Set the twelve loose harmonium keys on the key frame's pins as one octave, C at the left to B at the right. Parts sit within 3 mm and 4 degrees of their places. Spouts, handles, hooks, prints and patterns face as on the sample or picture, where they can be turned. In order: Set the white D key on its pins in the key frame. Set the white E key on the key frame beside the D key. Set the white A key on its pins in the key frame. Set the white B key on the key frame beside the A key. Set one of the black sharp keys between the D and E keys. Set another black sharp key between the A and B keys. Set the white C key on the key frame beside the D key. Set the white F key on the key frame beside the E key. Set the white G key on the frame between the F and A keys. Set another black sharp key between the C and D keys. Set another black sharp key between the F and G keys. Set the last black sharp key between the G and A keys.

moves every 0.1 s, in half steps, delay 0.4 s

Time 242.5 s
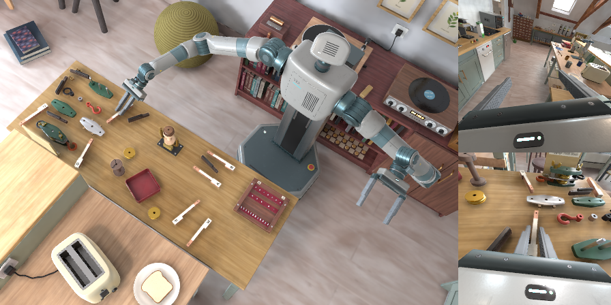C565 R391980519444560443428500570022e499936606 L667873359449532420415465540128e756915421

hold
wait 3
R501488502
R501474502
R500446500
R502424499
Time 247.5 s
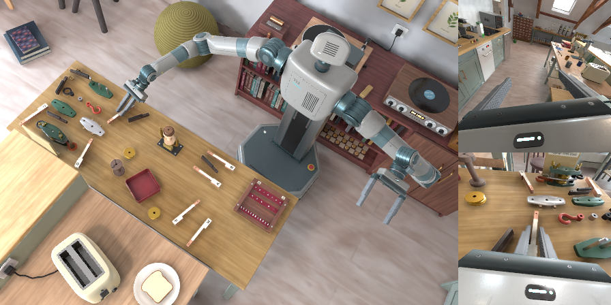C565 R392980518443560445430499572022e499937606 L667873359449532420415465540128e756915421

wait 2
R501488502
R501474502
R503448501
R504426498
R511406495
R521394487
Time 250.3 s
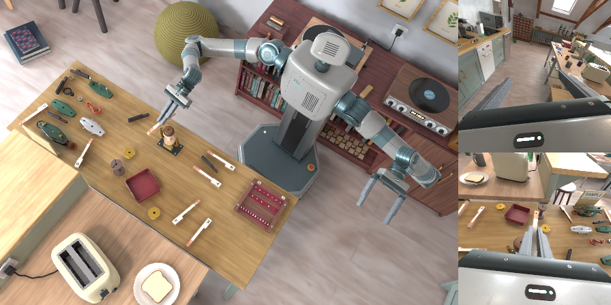C565 R454927477446560441426500567011e488929591 L667873359449532420415465540128e756915421

R609498432499496498500e494502382
R610498433499494498500e486470393
R608498434e477446397
R608498434502494499500e481438391
R608498434e487432381
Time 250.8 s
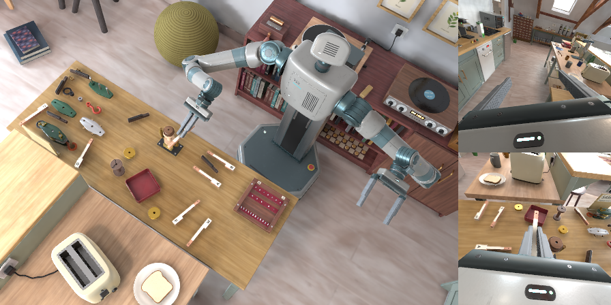C565 R478928462448560439424500565011e487938565 L667873359449532420415465540128e756915421

R608498434502494499500e495428379
R608498434e502422376
R608498434499494498500e512418377
R608498434e522414375
R608500434499496498500e533408374
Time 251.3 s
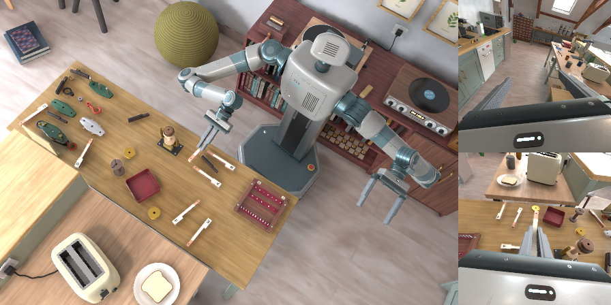C565 R502927446450560438422500562011e484928540 L667873359449532420415465540128e756915421

R608498434500496500500e542404374
R608498434502494499500e552400380
R608498434e560398387
R609498436501494497500e573390392
R609506436e580394397 Le500498500
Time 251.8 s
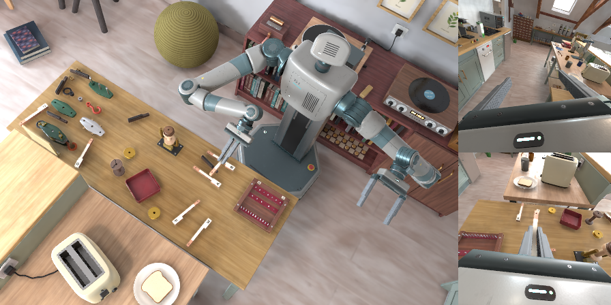C565 R525927430452560436420500560011e487910512 L667873358449532420415465540128e756915421

R607516437499496498500e591398405
R604532436500496500500e598412410
R603546437500494500500e610430416
R600560441e603476424
R596572445e594522433
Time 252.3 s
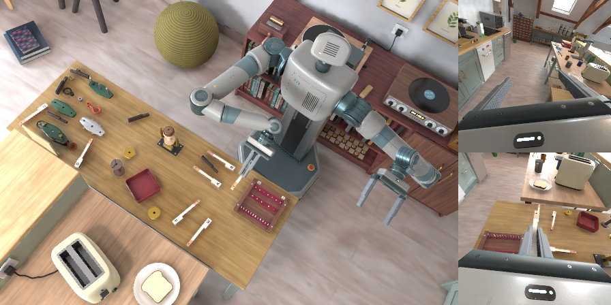C565 R549928415454560435418500558011e501887486 L667873359449532420415465540128e756915421

R590582448499496498500e591554441
R582586450499496498500
R567590460
R551588472499496498500
R529582487
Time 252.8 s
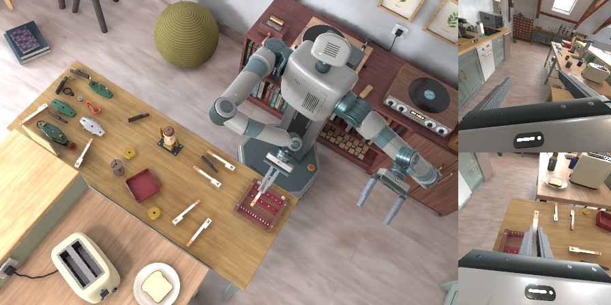C565 R572939400455560434417499556011e523876467 L667873358449532420415465540128e757915421

R514568497
R503548501
R501532502
hold
R502506504
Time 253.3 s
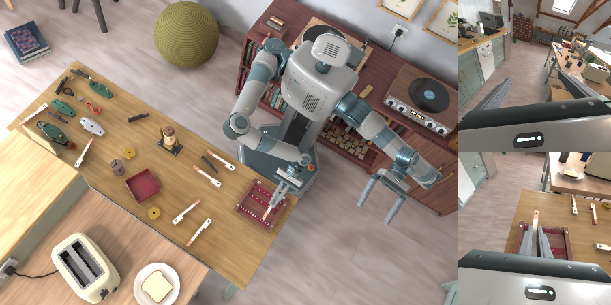C565 R586959391457560433416500554011e538891459 L667873358449532420415465540128e757915421

R500500504
hold
hold
hold
hold
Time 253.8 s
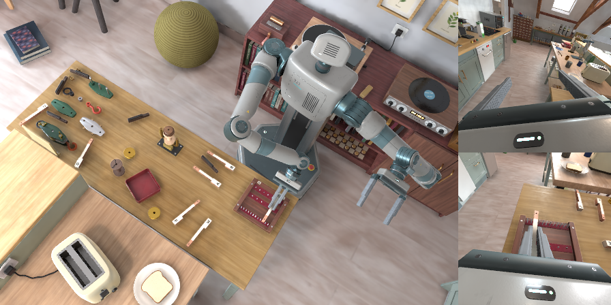C565 R586966391457560433416500554011e539896459 L667873358449532420415465540128e757915421

hold
hold
R497498504e504494498
hold
hold
R500498504
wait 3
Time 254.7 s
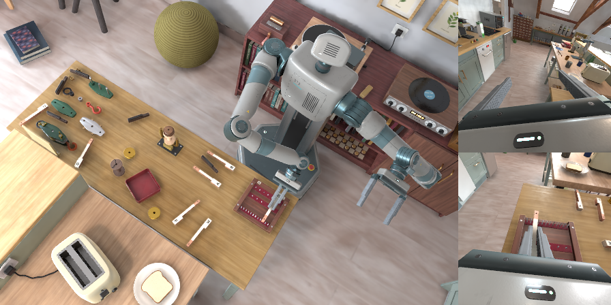C565 R586966391457560433416500554011e539895459 L667873358449532420415465540128e757915421

R502498504
R504502503
R504506503
R503508501
R501510502
R499510503
R499510503
R499510503
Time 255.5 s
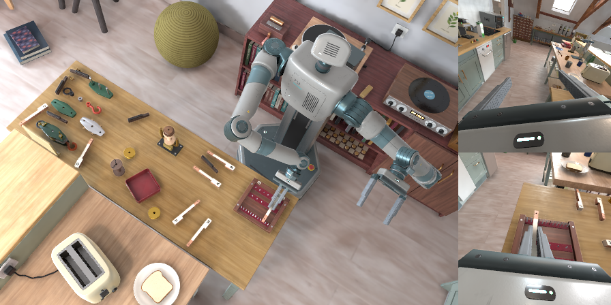C565 R586967391457560433416500554011e539896459 L667873358449532420415465540128e757915421

R499510503
R501510502
R501510502
R502510504
R502510504
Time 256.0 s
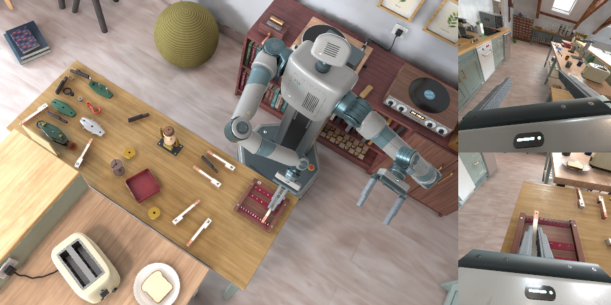C565 R586969391457560433416500554011e540898459 L667873358449532420415465540128e757915421

R500510504
R499510503
R501510502
R501506502
hold
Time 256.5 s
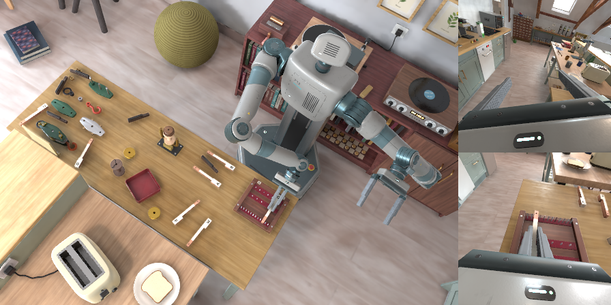C565 R586972391457560433416500554011e540900459 L667873358449532420415465540128e757915421

hold
hold
R501498502500500500510
R501498502500500500506
hold
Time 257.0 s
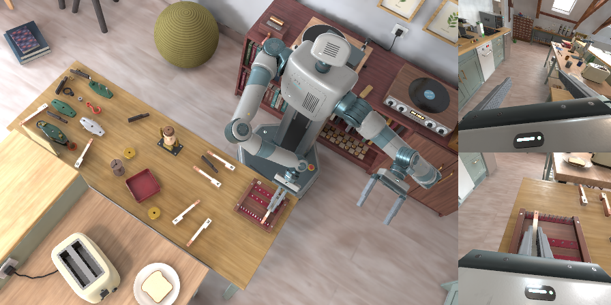C565 R586974391457560433416500554011e540901459 L667873359449532420415465540128e757915421

hold
R497492504
R499482503
R494464501
R482446496e483460502
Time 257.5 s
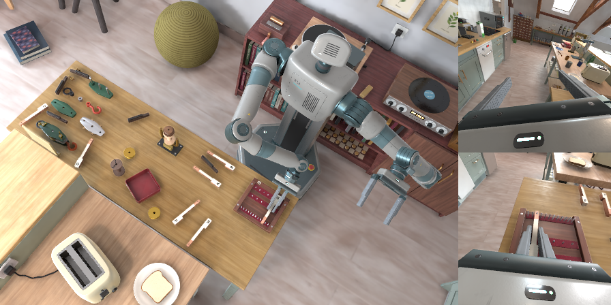C565 R587974391457560433416500554017e540901459 L667873358449532420415465540128e757915421

R459442489e469454509
R432454481e451456518
R405470472500502500522
R388486465500504500500
R376492459498504501500
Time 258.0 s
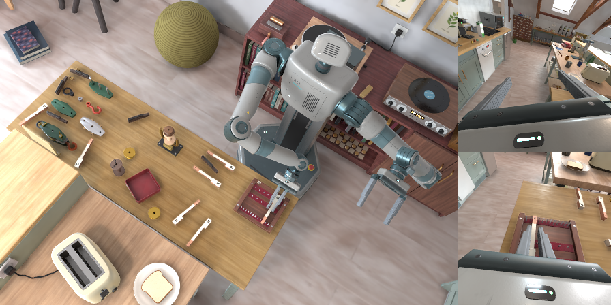C565 R585968391457560433416500554017e539898460 L667873358449532420415465540128e757915421

R374496458e435488540
R372498459498502501500e439488540
R372496459498502501500e448486535
R372498459498502501500e451494536
R372498459498504501500e458494532
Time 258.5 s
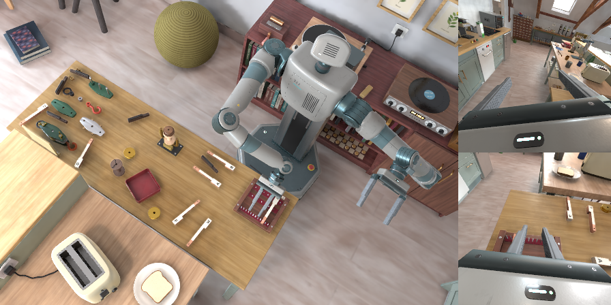C565 R562963383456560434417500556039e525891466 L667873358449532420415465540128e757915420

R372498459
R373498461
R375496460498502501500
R376498462498504501500e480506519
R386504465e489512510
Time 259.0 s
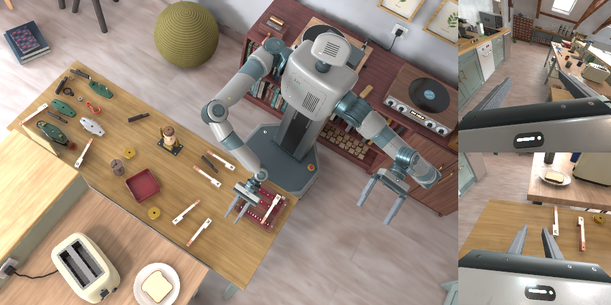C565 R534963373454559434418500557039e513888474 L667873358449532420415465540128e757915421

R405510472e496514504
R434520480
R462528490
R483530497
R496524502
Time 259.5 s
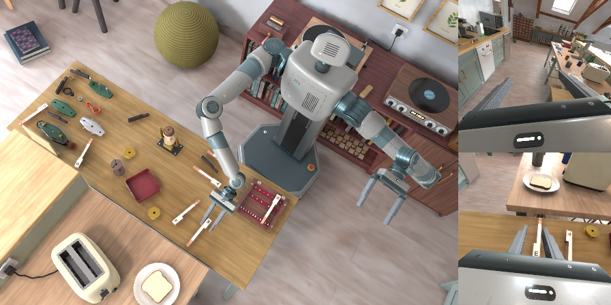C565 R507964364452559435419500559039e507889479 L667873358449532420415465540128e757915421

R499514503
hold
hold
R502498504
hold
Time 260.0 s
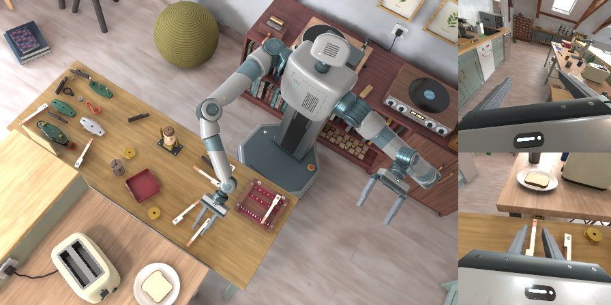C565 R500970362452559435419500559039e507894480 L667873358449532420415465540128e757915421

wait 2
R499512503500502500491
R499528503
R500540504
R500540504
R499532503e512520496
R500522504
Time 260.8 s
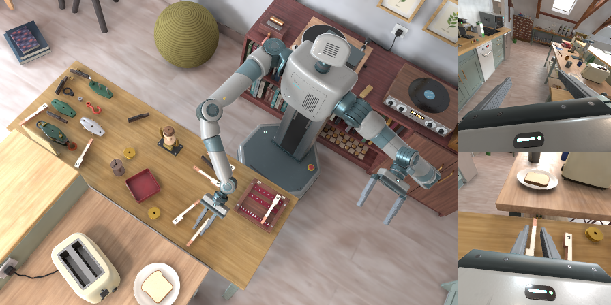C565 R500972362452559435420500560030e508895479 L667873359449532420415465540128e757915421

R499510503
hold
hold
R499498503500500500492
hold
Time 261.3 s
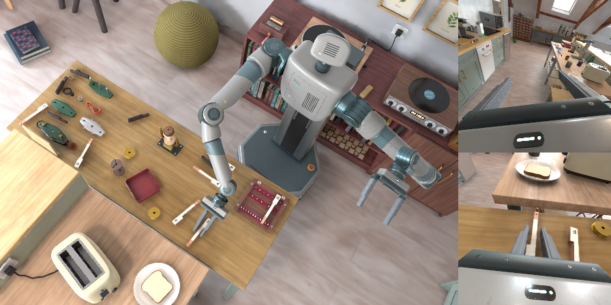C565 R500979362451559435420500560030e510901478 L667873358449532420415465540128e757915421

hold
hold
R502496504497500499478
hold
hold
R499498503500500500500
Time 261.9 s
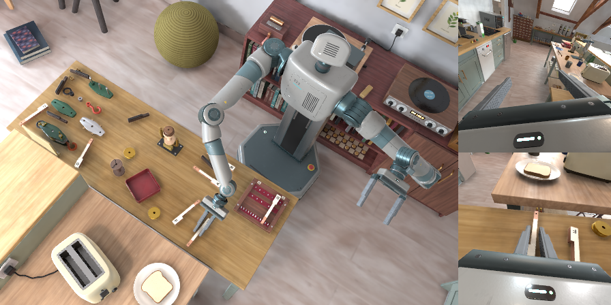C565 R500980362451559436420499560022e510901478 L667873358449532420415465540128e757915421

hold
R499498503
hold
hold
R499486503
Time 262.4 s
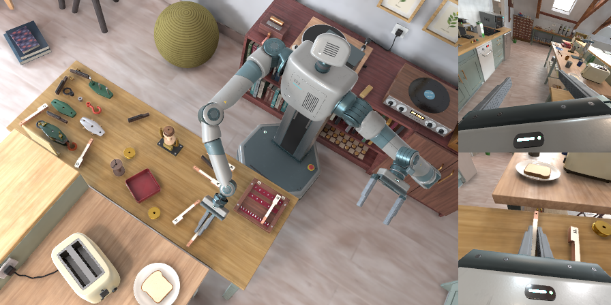C565 R500980362452559435420500560011e510901479 L667873358449532420415465540128e757915421

R502472504
R511448508
R525428514
R553422525500498500500e491444500
R576430536e496446497
R599452544e505458493
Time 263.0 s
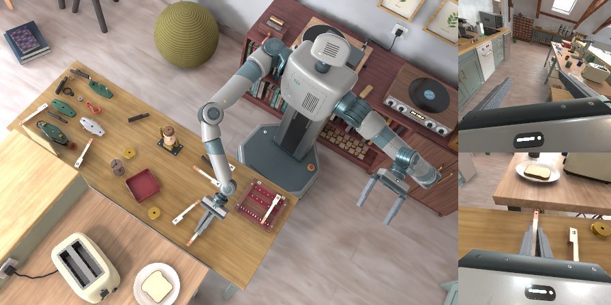C565 R500977362452559435420500560011e509900479 L667873358449532420415465540128e757915421

R612474549500498500500
R617488551500496500500
R620496552e528500475
R620498552500496500500e531502473
R621500553e541502466
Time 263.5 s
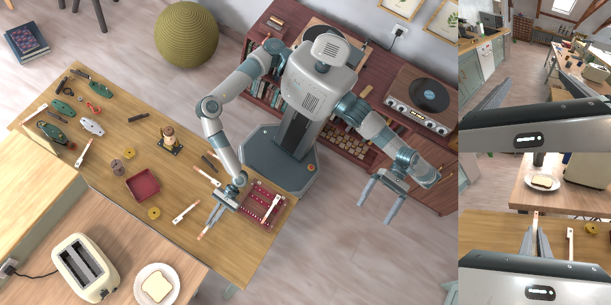C565 R515963368452558434419500559011e507889480 L667873358449532420415465540128e757915421

R621498553
R621500553502498499500
R620498552502496499500
R620498552e559514461
R616498552e566512458
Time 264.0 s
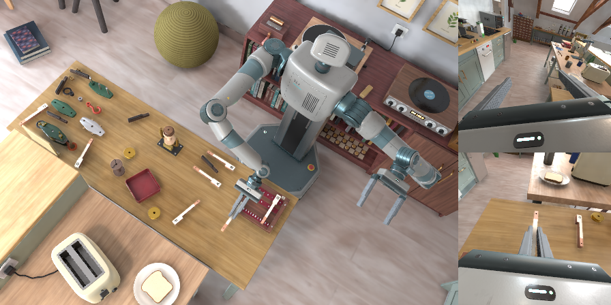C565 R544963380454558433418500557011e514889474 L667873358449532420415465540128e757915421

R610498550500498500500e570516460
R593504543e562520467
R570504532498498501500e550516475
R542512521
R522514512
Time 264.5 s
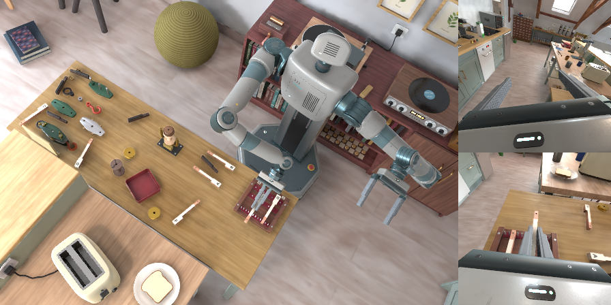C565 R570963391456559433416500555011e527892465 L667874359449532420415465540128e757915421

R507512505
R502510504
hold
hold
hold
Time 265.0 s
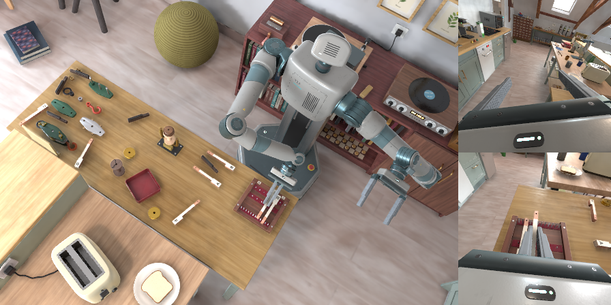C565 R580965395456558432416500554011e534895462 L667873358449532420415465540128e757915421

R499500503
R499504503
R499508503500498500500
R500510504
R500510504
R500510504500500500500
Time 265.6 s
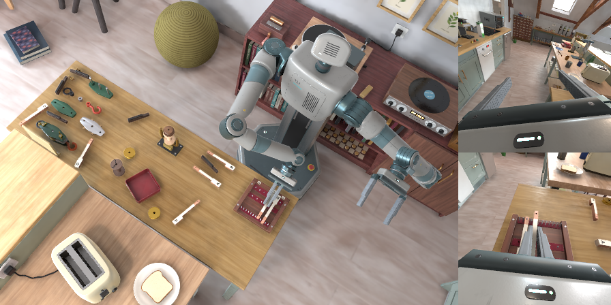C565 R580966395456558432416500554011e534896462 L667873358449532420415465540128e757915421

R499510503
R501510502
R501510502
R499512503
R499512503
